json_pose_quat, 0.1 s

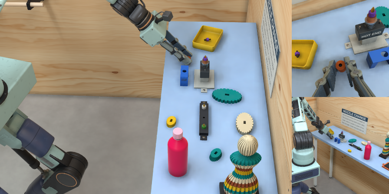R 491 458 743, 66 15 -73, 23 -97 1, 22. Base. Camera 797 -709 1723, -26 67 -69, 95 32 -5
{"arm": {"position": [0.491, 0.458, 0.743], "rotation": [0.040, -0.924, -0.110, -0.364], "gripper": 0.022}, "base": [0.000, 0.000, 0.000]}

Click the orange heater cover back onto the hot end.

{"arm": {"position": [0.491, 0.458, 0.761], "gripper": 0.000}}
